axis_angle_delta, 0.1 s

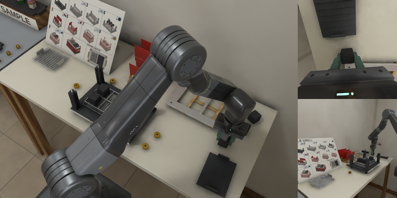R 545 -293 37, 0 0 -100, -10 99 0, 37. Base. Camera -95 -343 984, 53 33 -78, 55 -84 2

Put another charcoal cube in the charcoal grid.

position: -0.5 2.5 2.9; rotation: 0.13 0.11 -0.99 0.5; gripper: 2.7
base: 0.0 0.0 0.0
